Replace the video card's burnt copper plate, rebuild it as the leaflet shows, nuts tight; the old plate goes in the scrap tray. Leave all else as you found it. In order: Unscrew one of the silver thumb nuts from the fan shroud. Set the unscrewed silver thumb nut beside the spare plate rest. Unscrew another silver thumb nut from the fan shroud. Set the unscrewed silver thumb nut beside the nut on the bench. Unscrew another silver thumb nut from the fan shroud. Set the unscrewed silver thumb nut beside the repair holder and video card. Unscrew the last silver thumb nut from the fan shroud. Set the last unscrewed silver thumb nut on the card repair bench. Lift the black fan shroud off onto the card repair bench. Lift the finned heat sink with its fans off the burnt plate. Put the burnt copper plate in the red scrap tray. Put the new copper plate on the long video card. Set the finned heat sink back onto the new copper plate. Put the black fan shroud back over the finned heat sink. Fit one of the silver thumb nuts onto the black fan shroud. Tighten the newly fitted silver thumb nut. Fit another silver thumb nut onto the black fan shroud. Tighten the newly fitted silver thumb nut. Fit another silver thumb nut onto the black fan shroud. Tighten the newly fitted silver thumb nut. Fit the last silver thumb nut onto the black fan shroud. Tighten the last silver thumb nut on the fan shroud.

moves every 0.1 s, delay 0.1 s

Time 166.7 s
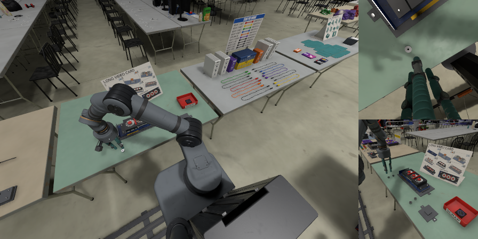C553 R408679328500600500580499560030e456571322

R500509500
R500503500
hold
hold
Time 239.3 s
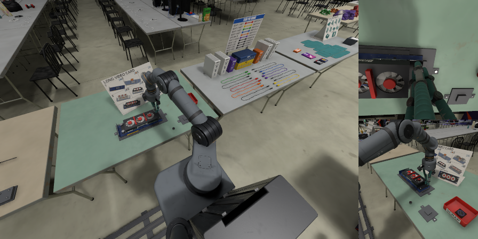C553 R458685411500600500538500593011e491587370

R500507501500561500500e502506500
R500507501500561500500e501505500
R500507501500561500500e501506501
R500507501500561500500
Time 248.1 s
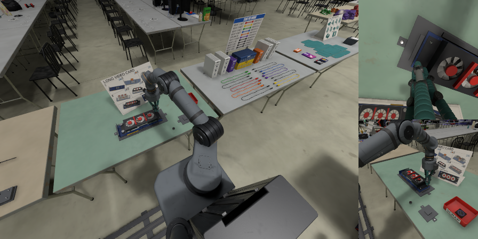C553 R458684411500600500521500402011e493588368

R500500500499441500500
R499500500499441500500
R500500500500441501500
R501500500500441501500e502500500
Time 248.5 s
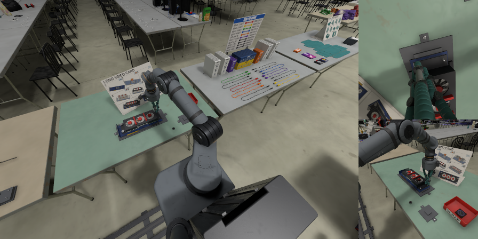C553 R458684411500600500589500454011e492587368

R501500500500441500500
R500501500500441500500
R499501500500440500500
R500500500500441500500
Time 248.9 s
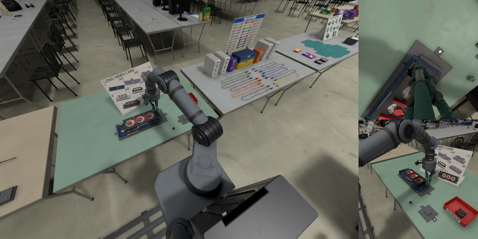C553 R459684411500600500592500540011e492586368

R500500500500441500500e500501500
R500500500499441500500
R500500500499441500500
R500500500500441500500
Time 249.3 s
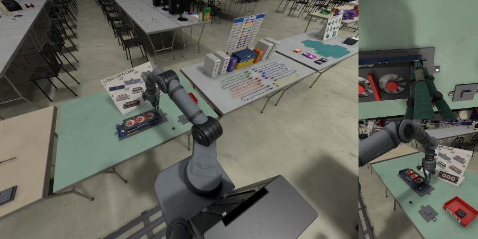C553 R458684411500600500527500596011e492586369

R500500500500440500500
R500500500500440500500
R500500500500441500500e501501499
R499501500500445500500
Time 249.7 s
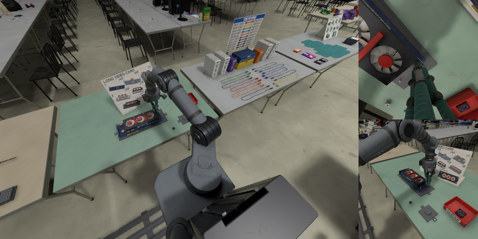C553 R459684411500600500442500582011e492586369

R500508500500466500500
R500514500500492500500
R501513500500523500500
R501513500499547500500
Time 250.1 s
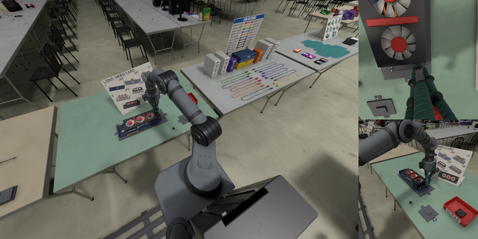C553 R458685411500600501410499543011e491587370

R500513500499558499500
R500513500499560499500e499508501
R500513500499561500500e502510501
R500513500499561500500e501508501
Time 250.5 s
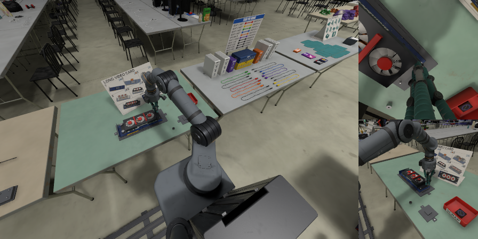C553 R458685412500600501465499594011e491587370

R500513500499560499500e499508501
R500513500499560499500e499506501
R500513500499561500500e501506501
R500513500499561500500e502509501
